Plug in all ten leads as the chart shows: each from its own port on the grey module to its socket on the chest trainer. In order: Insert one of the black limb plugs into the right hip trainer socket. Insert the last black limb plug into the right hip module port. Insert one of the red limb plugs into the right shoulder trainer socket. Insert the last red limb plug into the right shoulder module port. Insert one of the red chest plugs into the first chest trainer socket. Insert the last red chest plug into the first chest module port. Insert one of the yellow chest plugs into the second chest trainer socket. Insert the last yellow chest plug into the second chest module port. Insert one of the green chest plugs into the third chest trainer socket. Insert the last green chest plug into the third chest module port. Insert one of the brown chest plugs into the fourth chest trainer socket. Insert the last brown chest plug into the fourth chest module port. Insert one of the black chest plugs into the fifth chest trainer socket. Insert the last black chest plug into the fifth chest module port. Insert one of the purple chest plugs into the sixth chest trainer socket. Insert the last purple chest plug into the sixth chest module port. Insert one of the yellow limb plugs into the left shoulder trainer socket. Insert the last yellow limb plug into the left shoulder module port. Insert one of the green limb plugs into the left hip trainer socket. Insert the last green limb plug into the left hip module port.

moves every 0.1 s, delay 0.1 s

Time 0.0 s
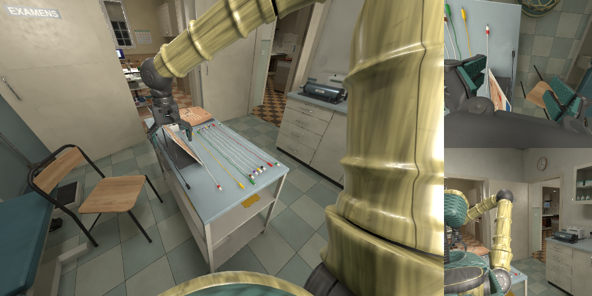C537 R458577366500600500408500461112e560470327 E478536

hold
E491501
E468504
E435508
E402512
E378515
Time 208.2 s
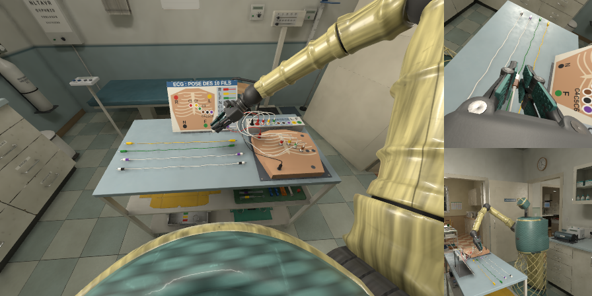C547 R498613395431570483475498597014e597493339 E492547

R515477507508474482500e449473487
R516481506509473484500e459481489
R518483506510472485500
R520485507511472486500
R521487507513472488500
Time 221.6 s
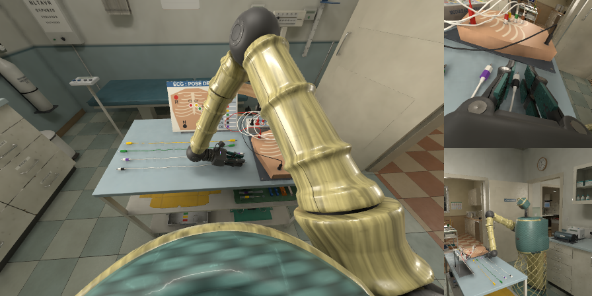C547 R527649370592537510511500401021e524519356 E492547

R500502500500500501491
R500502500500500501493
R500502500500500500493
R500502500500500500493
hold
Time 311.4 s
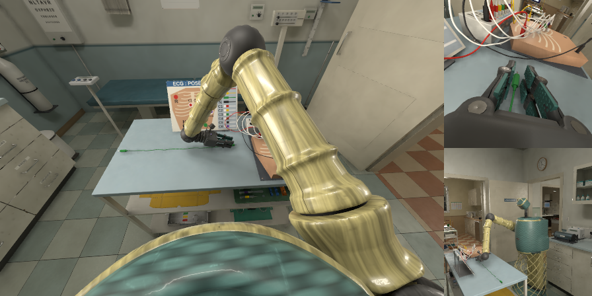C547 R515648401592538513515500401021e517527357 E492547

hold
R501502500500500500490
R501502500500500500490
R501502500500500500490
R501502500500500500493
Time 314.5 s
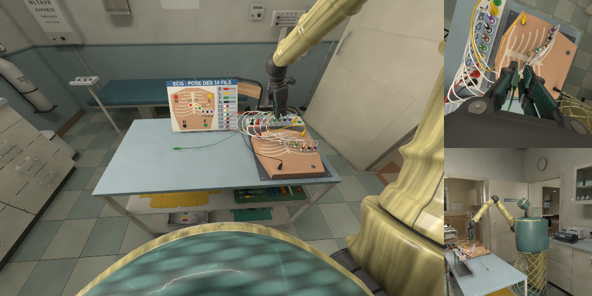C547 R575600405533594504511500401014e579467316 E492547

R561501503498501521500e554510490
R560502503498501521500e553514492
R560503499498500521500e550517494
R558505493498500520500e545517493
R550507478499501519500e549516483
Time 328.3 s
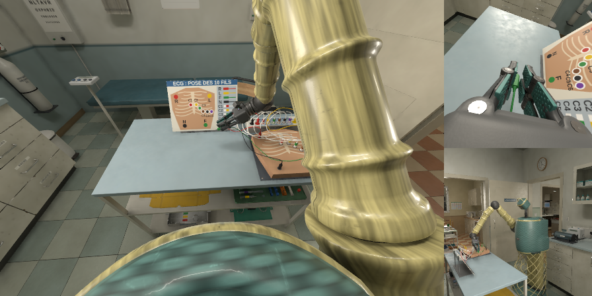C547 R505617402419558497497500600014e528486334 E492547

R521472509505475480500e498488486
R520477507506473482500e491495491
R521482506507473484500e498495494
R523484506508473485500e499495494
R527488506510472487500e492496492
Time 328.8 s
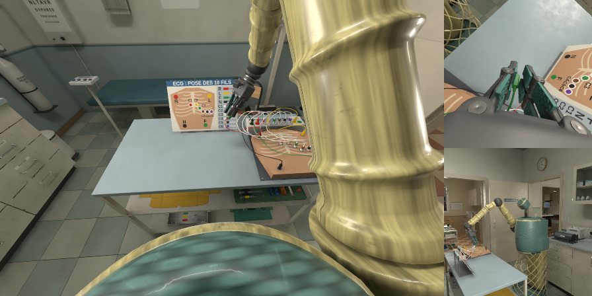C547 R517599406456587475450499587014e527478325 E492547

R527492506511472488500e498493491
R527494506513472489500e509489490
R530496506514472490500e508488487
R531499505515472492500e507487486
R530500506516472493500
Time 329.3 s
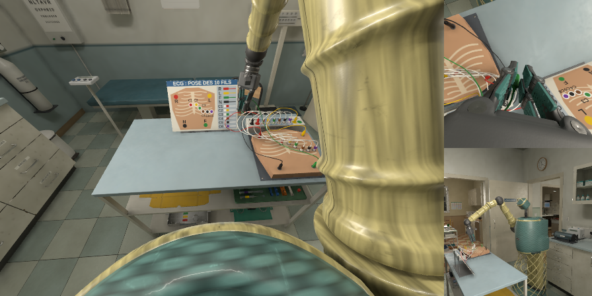C547 R531594410488598482413499550014e528473320 E492547

R531501506516472494500
R533501506517472496500
R535502507517472499500
R535501507517473500500
R535501508516473502500
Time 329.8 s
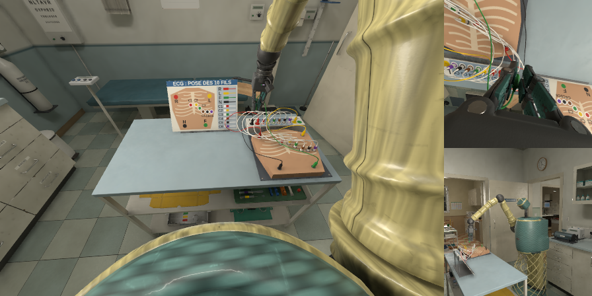C547 R549595413499600509400499500014e543465313 E492547

R535501509514472503500e572496494
R537502511511471504500e569504498
R538502512509471505500e570510500
R538500513507470504500e570516502
R539499513505470503500e572522504
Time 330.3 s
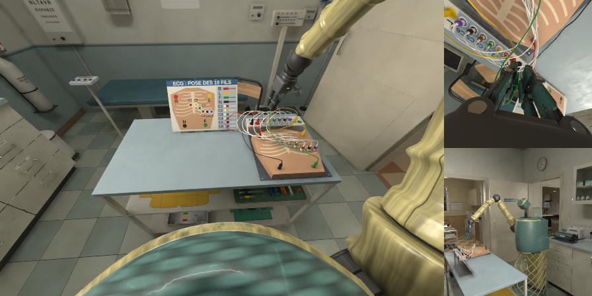C547 R569595419482594528414499448014e580464311 E492547

R539499515502470502500e568529507
R538499516501469501500e560533511
R538499517500468500500e550536514
R539498517500469500500e542538516
R544499518500470500500e535540519
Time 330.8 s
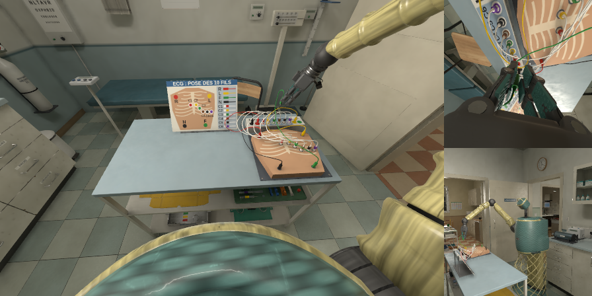C547 R589595427465593515458499409014e614480316 E492547

R550499521500471501500e528541522
R554501522500477501500
R556504521500485500500
R552515517501493499500
R545529514501498499500
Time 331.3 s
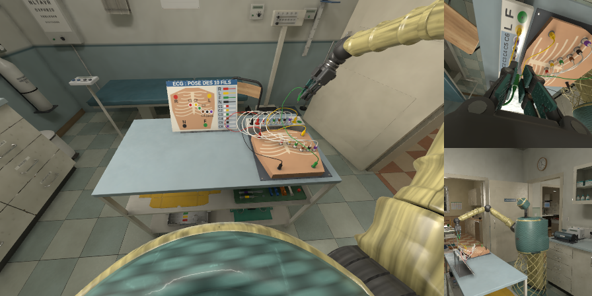C547 R617595439461592497504499400014e629502327 E492547

R531544510
R517553507
R506552503
R499543500
R497532499
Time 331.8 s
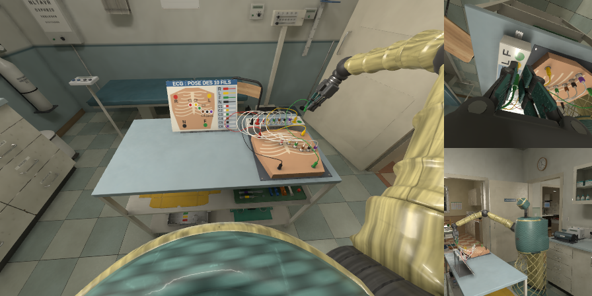C547 R633618444462592496507499400014e633520336 E492547

R498522499
R499512500
hold
hold
hold
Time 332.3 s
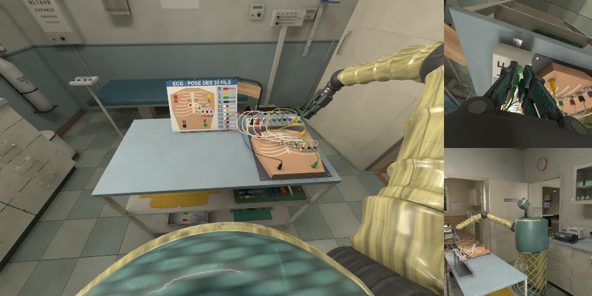C547 R633629444462592497506499400014e634525338 E492547

hold
hold
hold
R498499499
hold
hold
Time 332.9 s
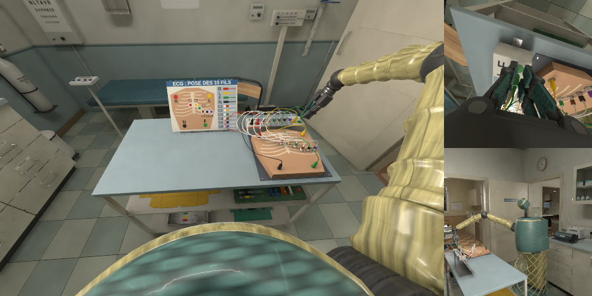C547 R632629444462592497506499400014e634525338 E492547

hold
R499502499
R499506499
R499507499
R499506500
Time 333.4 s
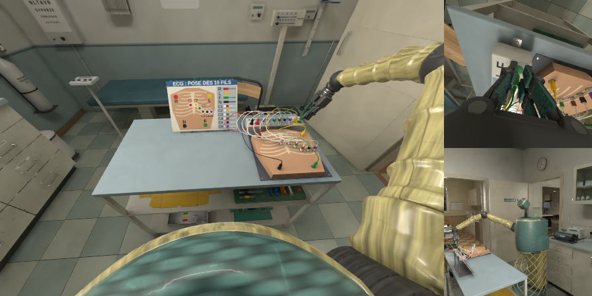C547 R632631444462593497506499400014e634526339 E492547

R499505500
R499504499501500500500
hold
hold
R499502500
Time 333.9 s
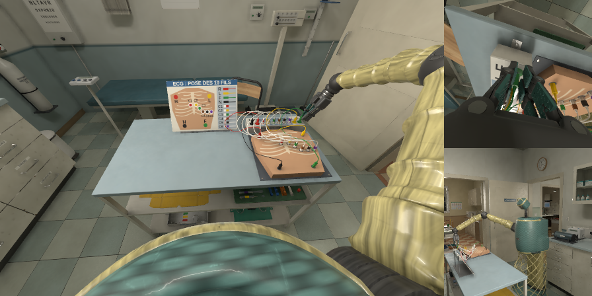C547 R632633444462592498506500400014e635527339 E492547

hold
hold
R499504500
R499507499
R499508499
R499509499
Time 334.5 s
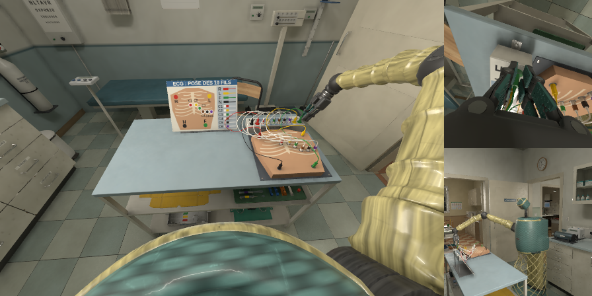C547 R632634444462592498506500400014e635527339 E492547

R499510500
R499511500
R500509500499500500500
hold
R500504499
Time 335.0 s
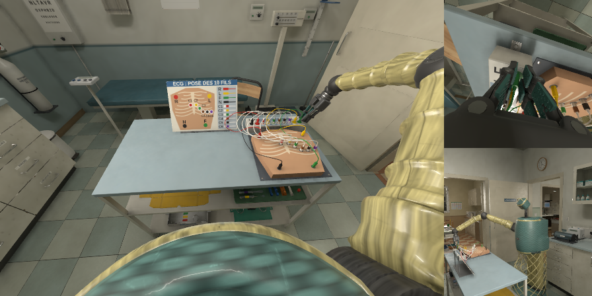C547 R632635444460592498506500400014e635529340 E492547

R499501499
R499499500500500498500
R499498500
R499497500
hold
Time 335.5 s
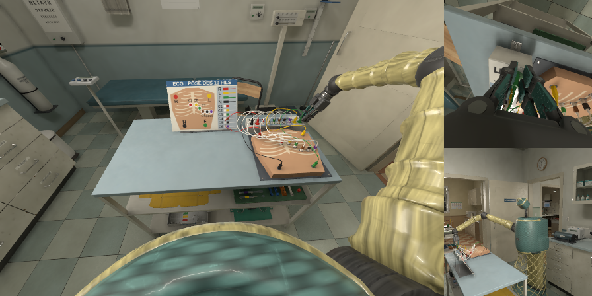C547 R632635444462592498506500400014e635528339 E492547

hold
R499499499
hold
hold
hold
R500499499500500500516
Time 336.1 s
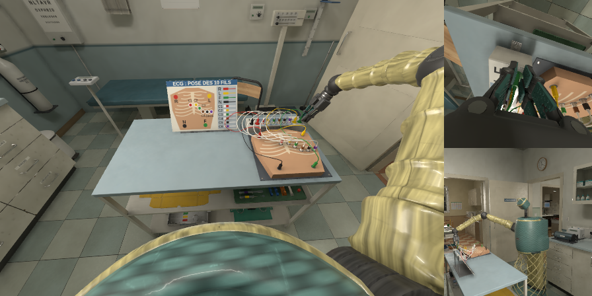C547 R632635444462592498506500400014e635528339 E492547

hold
hold
R499499500
R499496500
R502488500
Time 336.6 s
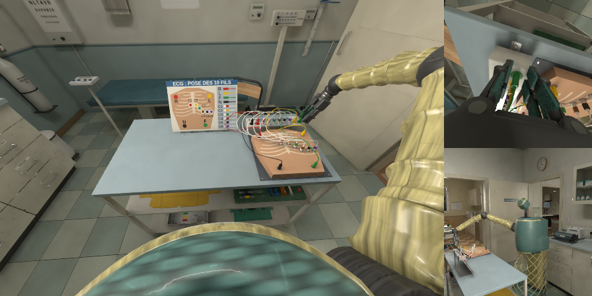C547 R632635444462592498506500400030e635528339 E492547

R505478500
R507467500
R509458499
R512451498
R516448495
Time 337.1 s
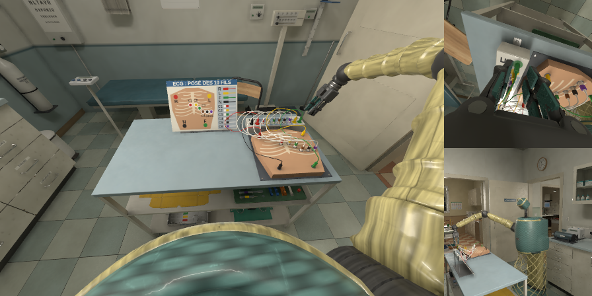C547 R636619444462592498506501400030e635522336 E492547

R520448492
R521452490
R520459489
R517468490
R512477492
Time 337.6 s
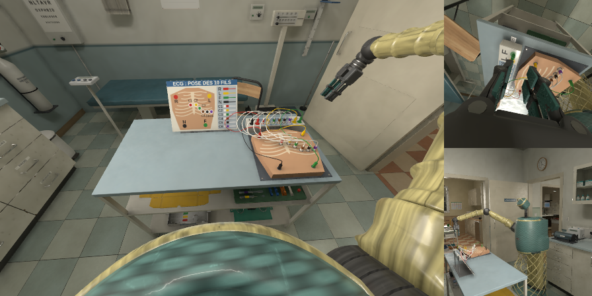C547 R647593439462592499506501400030e638513328 E492547

R508485495
R503493497
R500498499
hold
hold
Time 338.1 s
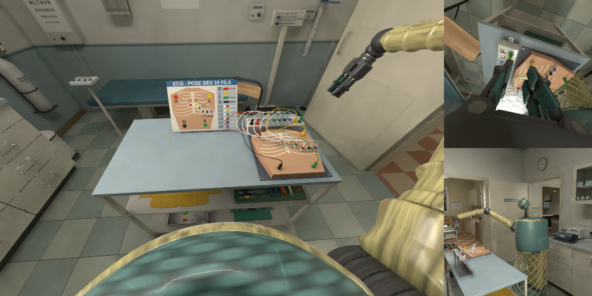C547 R650588437462592498506500400030e639511325 E492547

hold
hold
hold
hold
hold
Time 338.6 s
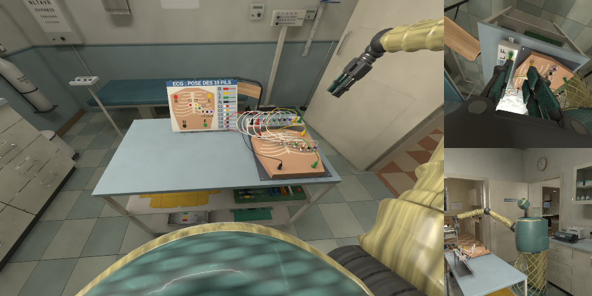C547 R650588437462592498506500400030e639511325 E492547

hold
hold
hold
hold
hold
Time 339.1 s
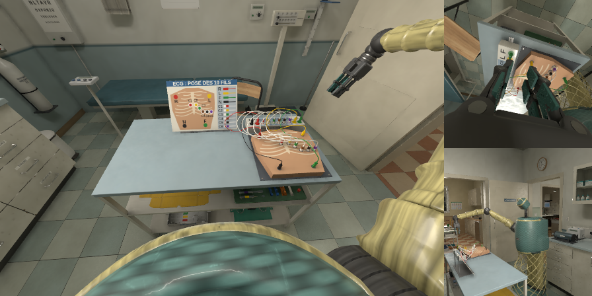C547 R650588437462592498506500400030e639511325 E492547

done
